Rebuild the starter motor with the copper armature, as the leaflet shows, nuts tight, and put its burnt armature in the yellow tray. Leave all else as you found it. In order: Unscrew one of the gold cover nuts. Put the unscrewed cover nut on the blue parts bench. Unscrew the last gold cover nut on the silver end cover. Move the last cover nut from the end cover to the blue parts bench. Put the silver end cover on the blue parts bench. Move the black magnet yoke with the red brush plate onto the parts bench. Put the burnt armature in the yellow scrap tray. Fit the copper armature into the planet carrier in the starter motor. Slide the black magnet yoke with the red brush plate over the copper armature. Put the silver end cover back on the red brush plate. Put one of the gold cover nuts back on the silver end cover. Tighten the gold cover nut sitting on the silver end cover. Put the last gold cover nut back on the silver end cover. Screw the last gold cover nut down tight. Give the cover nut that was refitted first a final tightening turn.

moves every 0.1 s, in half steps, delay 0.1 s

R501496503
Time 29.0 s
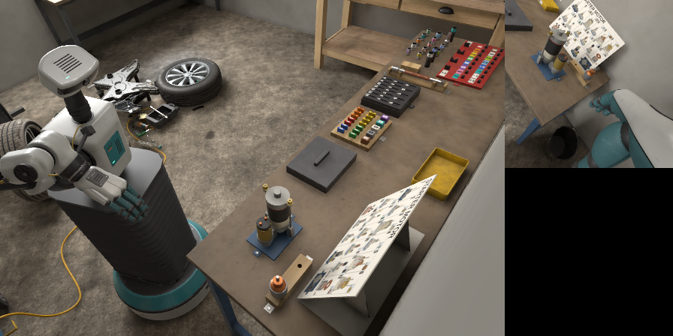C547 R401667380500600500596500471096t515488623i521606624m504606625r487607622l472604602e301625369

R499492504
R499484504e498494495
R499474504e495480496
R499462504e495464496
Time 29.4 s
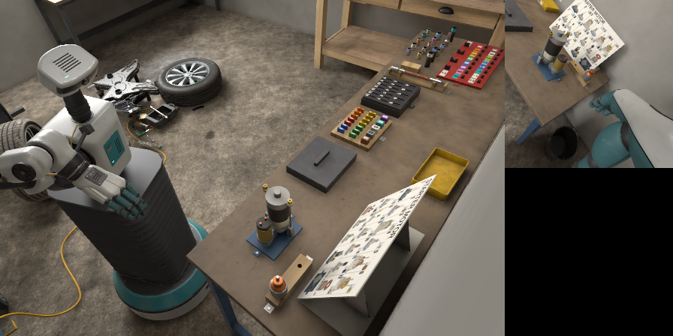C547 R401665380500600500596500471096t515488623i521606624m504606625r487607622l472604602e301624369

R499454504498500499500e496456499
R499444504e495450502
R501448504500500500500e497452503
R501452503e498456499
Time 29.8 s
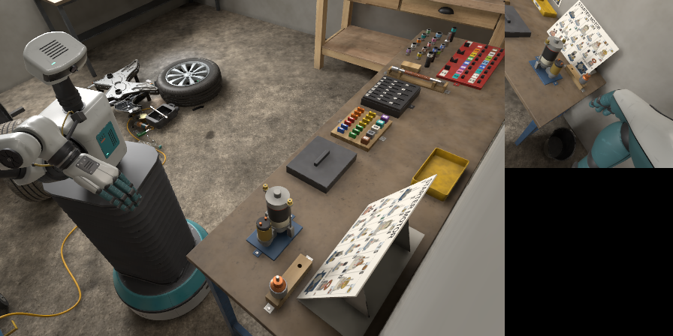C547 R401655380501600500596499471096t515488623i521606624m504606625r487607622l472604602e300613371

R502456501e497458497
R501456503e497458497
R501460503e499458496
R503458503e499456496
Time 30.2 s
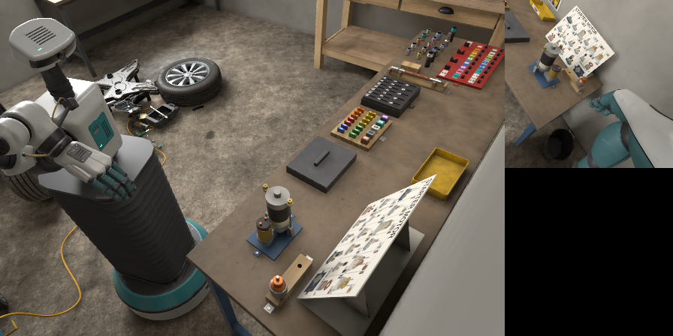C547 R401646380501600500596499471096t515488623i521606624m504606625r487607622l472604602e299602372

R503454503e499456497
R503456503e499460497
R501460503e499462496
R501460503e498462493
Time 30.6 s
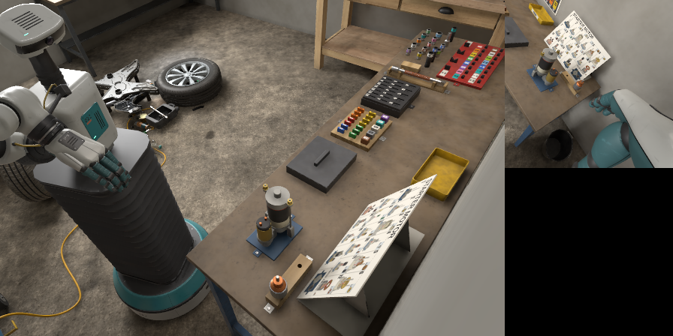C547 R401637380501600500596499471096t515488623i521606624m504606625r487607622l472604602e299592374

R504456501e500458494
R504454501e501456496
R503456503e499458496
R503460503e500460494
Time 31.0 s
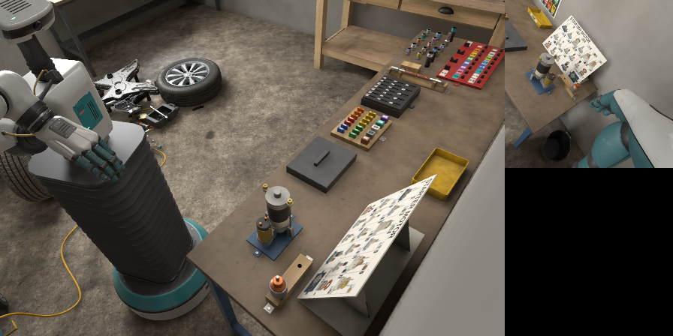C547 R401628380501600500596499471096t515488623i521606624m504606625r487607622l472604602e299581374

R503458503e500460494
R503456503e500460494
R503458503e501462492
R503466503e502466488
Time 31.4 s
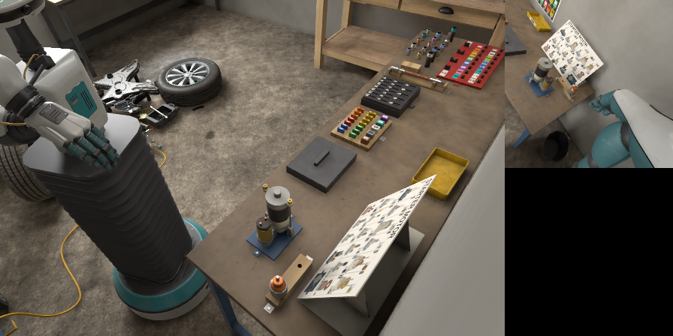C547 R401619380501600500596499471096t515488623i521606624m504606625r487607622l472604602e299571374

R504474501e500474487
R502486501e499490489
hold
hold
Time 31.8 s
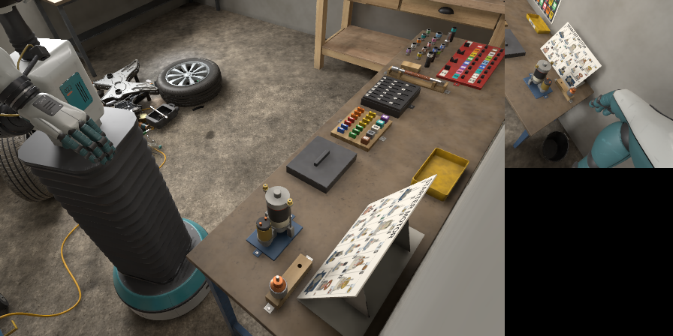C547 R401615380501600500596499471096t515488623i521606624m504606625r487607622l472604602e300564373

hold
hold
hold
Rm500499500
R503496503i498500500m500485500r500492501l500499501
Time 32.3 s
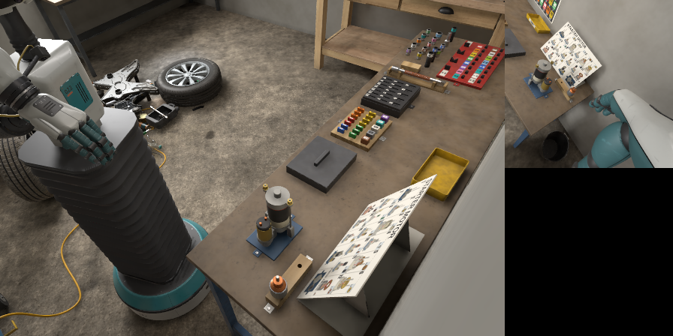C547 R401615380500600500596499471096t515488623i521606624m504606625r487607622l472604602e300565373

Ri496500500m500453485r500462496l502480507
Ri495500500m501445465r502438471l505448498
Rm502460454r502448450l507438471
Ri498500500m502483465r503475452l505460452
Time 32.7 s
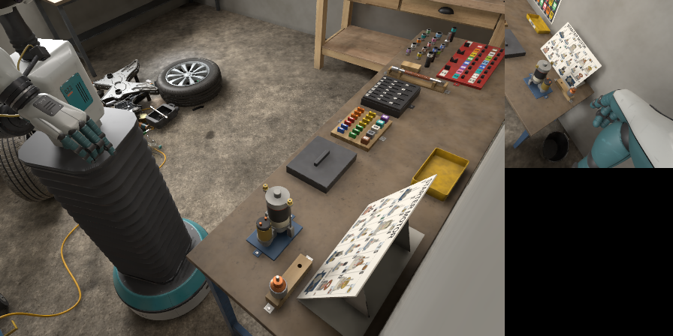C547 R401615380501600500596499471080t515488623i517606624m504560610r487565615l474579609e300565373

hold
Rl500501483
Rl500501497
Rr500500499l501500498
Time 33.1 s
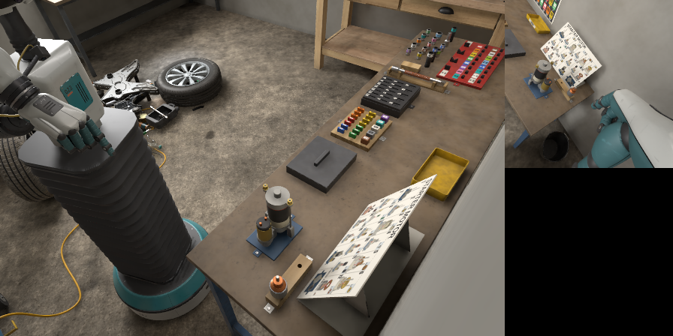C547 R401615380501600500596499471071t515488623i515605624m506543575r490540567l478539562e300565373

R503496503502502501500
R504496506504502499500l500500499
R507498509506504500500
R509498510507506498500
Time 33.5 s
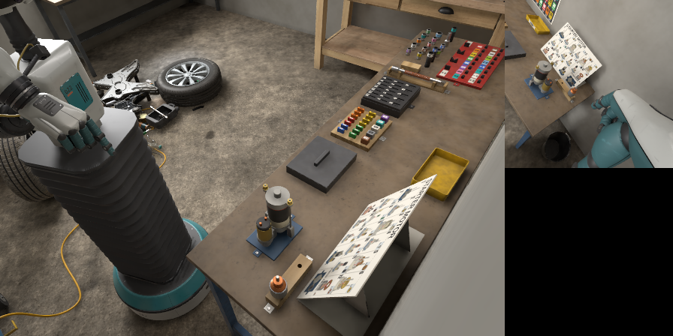C547 R401615380501600502595500470071t515488623i515606624m506543575r490540566l479539560e300565373

R511498512510510497500
R512500515514512496500
R514500515517512495500
R518498517519514494500
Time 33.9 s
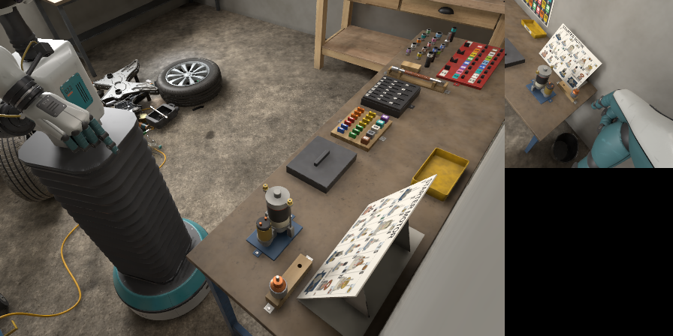C547 R403616383503599510593501463071t515488623i515606624m506543575r490540566l478539560e301564374

R519498519523518495500
R520498522525520496500
R522498522525522494500
R524496523530524493500
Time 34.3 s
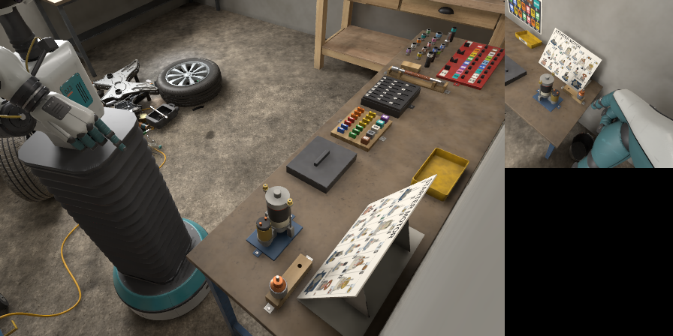C547 R407616387509596526587505451071t515488623i515606624m506543575r490540566l478539560e303563373

R526496524532526494500
R526496522534528495500
R528496522537530496500
R531494521540532495500
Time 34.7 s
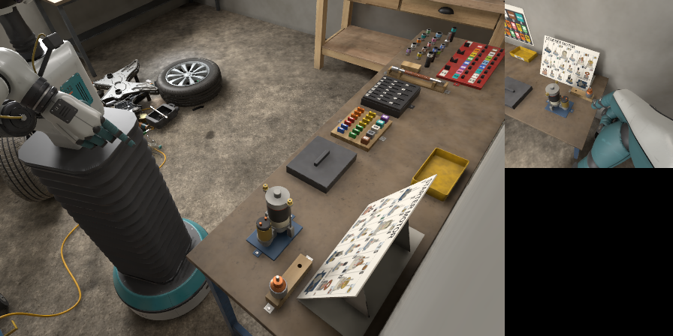C547 R413615392521587545576515437071t515488623i515606624m506543575r490540566l478539560e306563373

R531494519542534495500
R532494517544536496500
R535494516546538497500
R535492514547540497500
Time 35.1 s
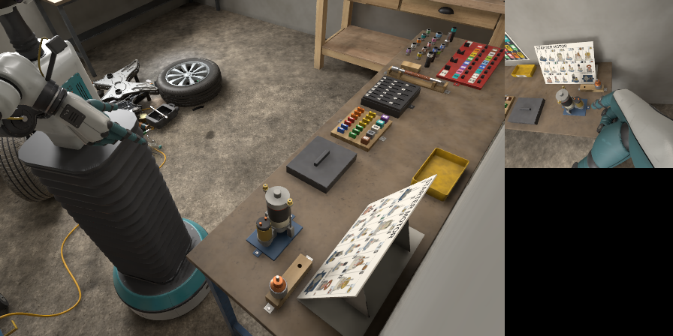C547 R420614396537569563559535427071t515488623i515606624m506543575r490540566l478539560e309562372

R536492512549542498500
R535494508551544501500
R535496504552546501500
R536496500554546502500
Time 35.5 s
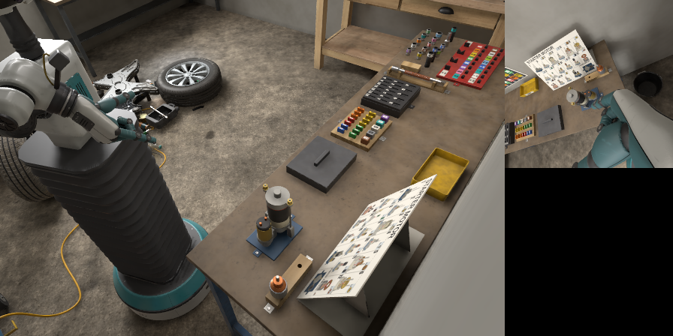C547 R429612398561541568533565431071t515488623i515606624m506543575r490540566l478539560e314561372

R535498497556548503500
R534500493558550503500
R533504490560552504500
R532508486562552504500
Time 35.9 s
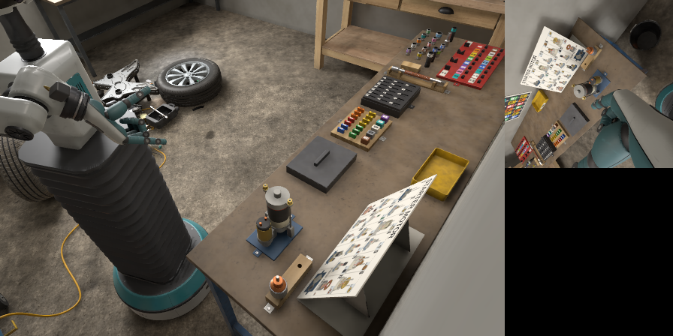C547 R436611396581519556513587453071t515488623i515606624m506543575r490540566l478539560e318561371

R531510483562552504500
R528514480563554507500
R525518477561554506500
R523520476561556506500
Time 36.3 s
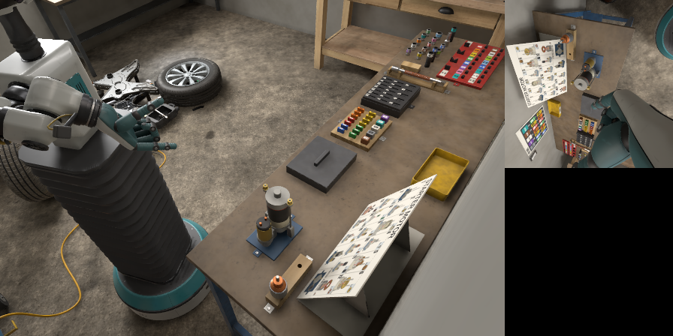C547 R443614390597503525498600496071t515488623i515606624m506543575r490540566l478539560e323562370

R521524476563556507500
R517530474566556506500
R515534476564558505500
R512534477561558506500
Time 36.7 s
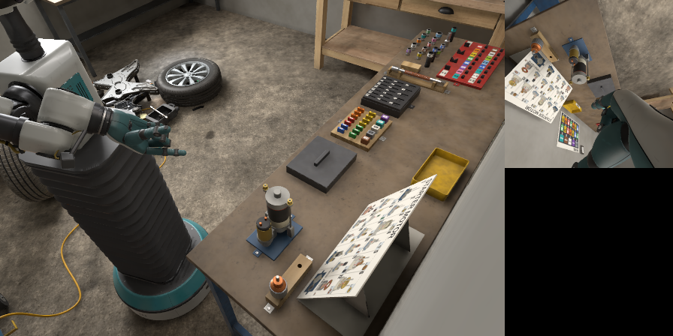C547 R447620383599506486501591542071t515488623i515606624m506543575r490540566l478539560e328563369

R510538476563558507500
R508540477562558504500
R503542478560558504500
R502542482558558503500
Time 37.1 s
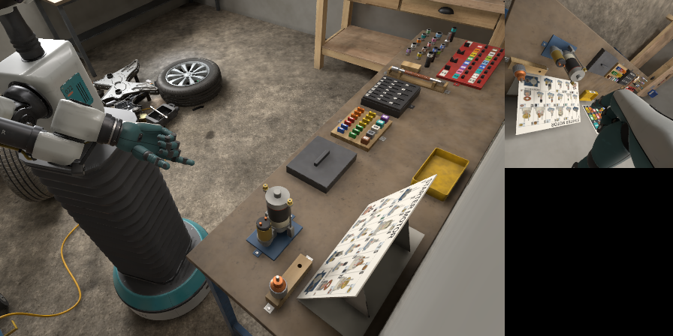C547 R448631375581528449527560575071t515488623i515606624m506543575r490540566l478539560e335564369

R500544483557558501500
R499544485557558501500
R496544486555558500500
R494542485551558499500
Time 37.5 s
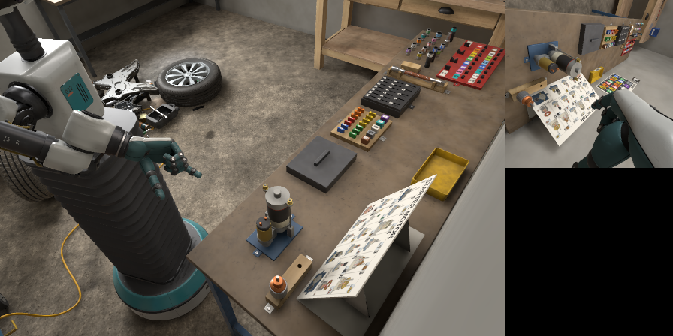C547 R447640370559550437556531577071t515488623i515606624m506543575r490540566l478539560e339565368

R492542487549556498500
R491542489547554497500
R491540490546554497500
R491538490541554497500
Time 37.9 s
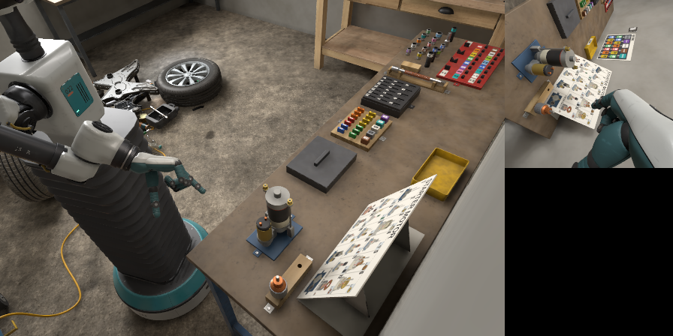C547 R444651367534573440584506554071t515488623i515606624m506543575r490540566l478539560e344567367

R491536490537554496500
R493534491536552493500
R490532492534550493500
R489530490532548494500
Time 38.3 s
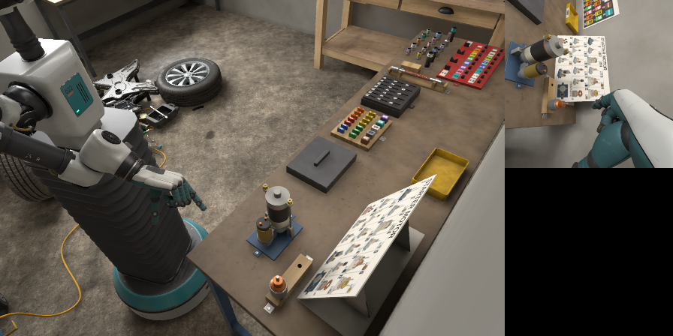C547 R441661364514589456599491513071t515488623i515606624m506543575r490540566l478539560e349570367

R489530490527546495500
R490528492525544494500
R490526492523542493500
R490522492520540492500
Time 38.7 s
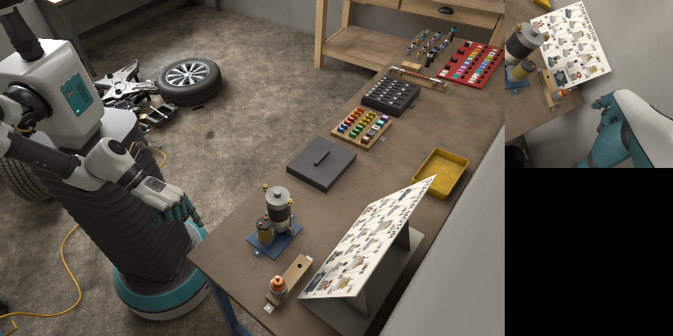C547 R439667362507595470597487482071t515488623i515606624m506543575r490540566l478539560e352571367

R488522492518538491500
R490520492515536493500
R490518492515532494500
R489514494513530494500
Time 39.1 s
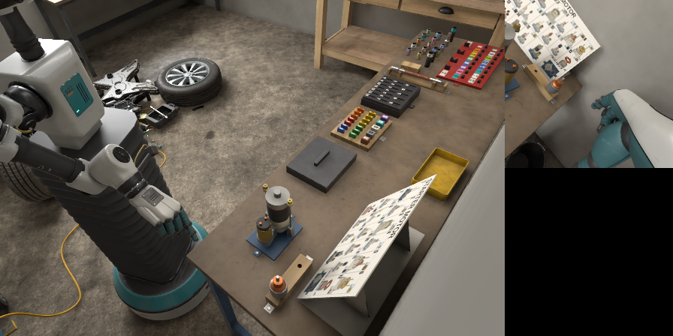C547 R437673360505598481588486454071t515488623i515606624m506543575r490540566l478539560e355573366

R489512494511528493500
R491512495508524494500
R493510495508520496500
R493508495506518496500
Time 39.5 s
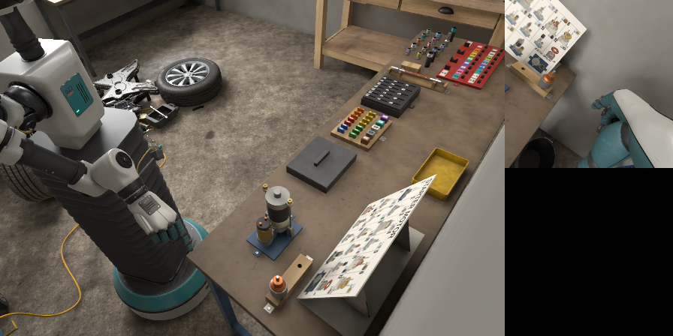C547 R435677359507599489575487436071t515488623i515606624m506543575r490540566l478539560e357574366

R495504496506516496500
R494504498505512498500
R496502499503508499500
R497500501501506498500
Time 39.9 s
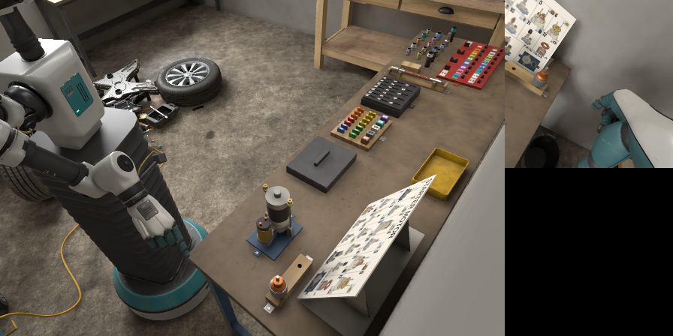C547 R434678358508599491569488429071t515488623i515606624m506543575r490540566l478539560e357575366

hold
hold
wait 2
R497496503
R496494505
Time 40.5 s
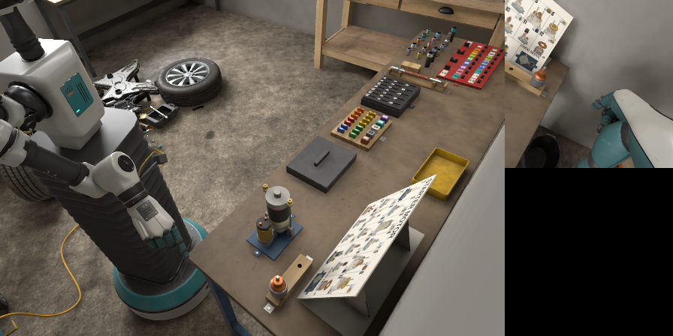C547 R434678358509599491568488427071t515488623i515606624m506543575r490540566l478539560e358575366

R498494506
hold
hold
hold
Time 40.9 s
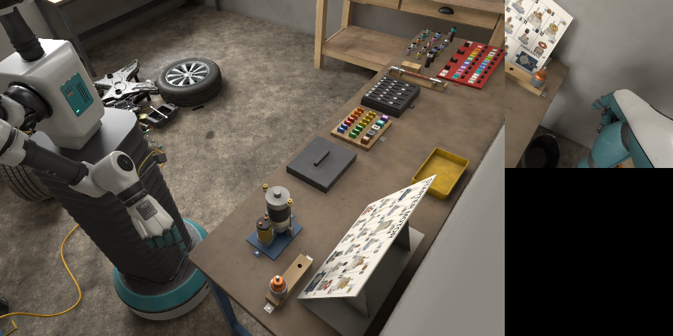C547 R434678358509599491568488427071t515488623i515606624m506543575r490540566l478539560e358575366

R499496504500498500500
R501498504501490503500
R501498503503480503500
R503498503505468504500
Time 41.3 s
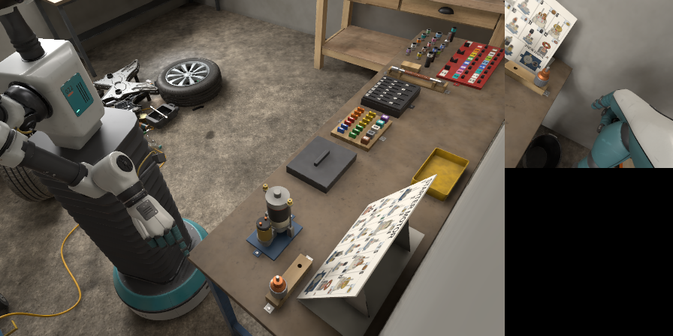C547 R434678358508599493571489431071t515488623i515606624m506543575r490540566l478539560e357575365

R501498503506458502500
R499496502502450501500
R497496501499450497500
R497496501498454495500
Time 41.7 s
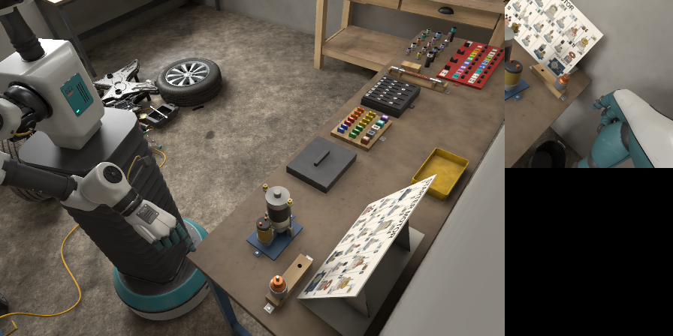C547 R435678358508600497590492456071t515488623i515606624m506543575r490540566l478539560e347581357

R497496501498464495500
R497496501498476495500
R499496502499488497500
hold
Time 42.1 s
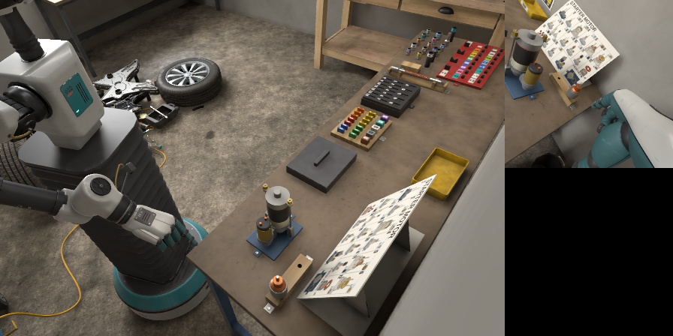C547 R434678358512599498597488478071t515488623i515606624m506543575r490540566l478539560e339588351

hold
hold
hold
R501486492496502494500t500506502i500494502
R502472477493504489500t500512501i500489501
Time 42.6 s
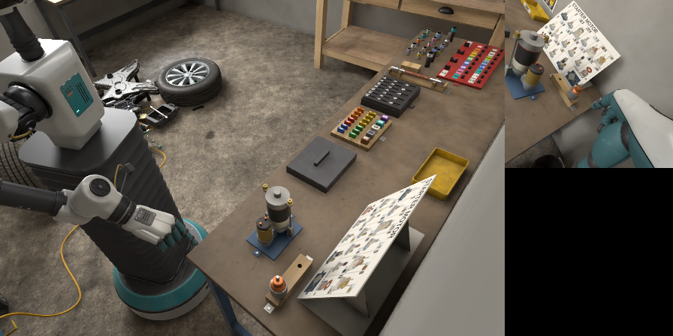C547 R434677357513599497597487479070t515489623i515604624m506543575r490540566l478539560e338589351

R502460456489508483500i500488501
R501454437484514480500t500511500i500489500
R495448422481518474500t500511500i500488500
R488442411480520472500t500512500i500488500
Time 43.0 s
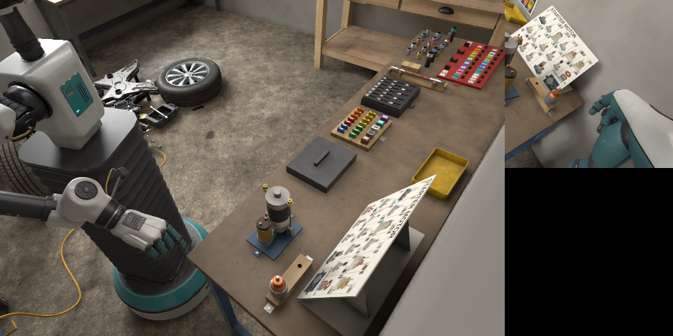C547 R435670346524596487593473474049t515502624i515590626m506543575r490540566l478539560e330594348

R482442405480524472500t500512500i500489500
R476446405480528472500t500510500i500488500
R471456414481528474500t500510500i500488500
R470468426484526478500t500509500i500489500
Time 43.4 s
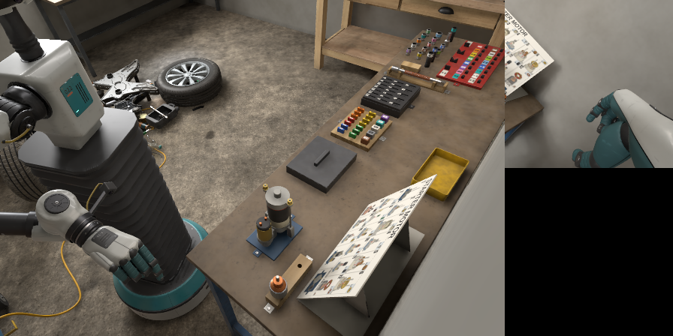C547 R431658325539587468579451463027t515516625i515574626m506543575r490540566l478539560e315610344

R475478445489522483500t500509500i500494500
R483486464493518489500t500503499i500494499
R491492484t501518495i502480494m500500498r500501498l501501498
R499496497t500504499i500495499m500501500r500501500l501500500
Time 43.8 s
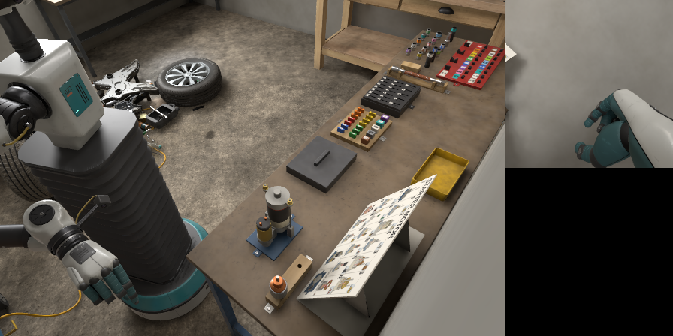C547 R427654313542580457567440456013t515526624i516564625m506543574r490540566l478539560e309626344

Rt501516496i502487495m500501498r500501498l500500498
Rt499494502i498511503m500500501r500500501l500500501
hold
hold
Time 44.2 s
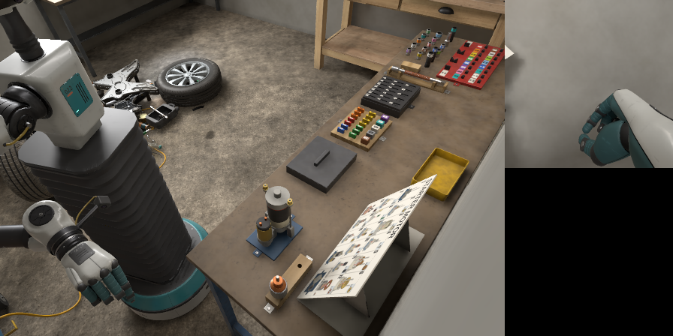C547 R426654313542580456567440456001t515534623i516558624m506544574r490540565l479539559e309628344

hold
R504496501
Ri500501500
hold
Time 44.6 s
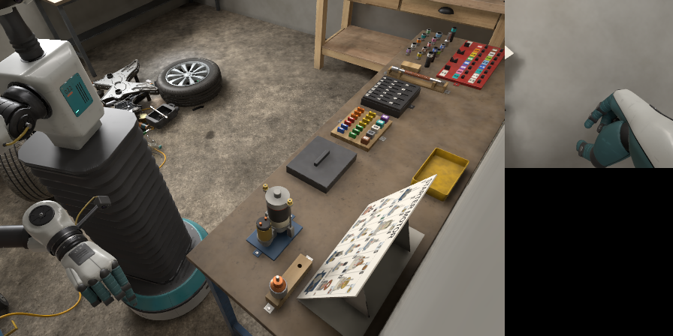C547 R427654313542580456567440456011t515528624i515564625m507543574r490540566l479539560e309627344

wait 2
R501498503498500499500
R500496500498502499500
R498494495498504499500
R494492487497506497500
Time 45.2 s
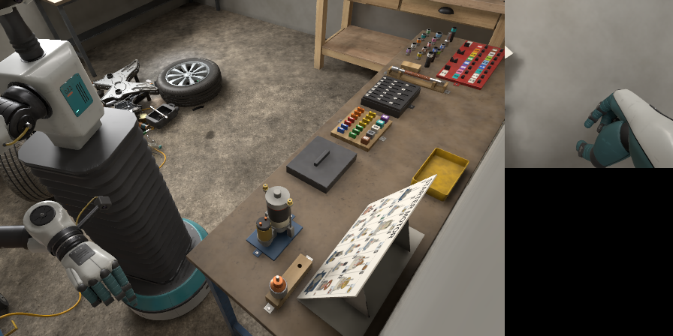C547 R427654313542579456567440456011t515528624i515565625m507543574r490540566l479539560e309626344

R489492482496508494500
R487492476496510494500
R485492471496514494500
R480494466494516494500
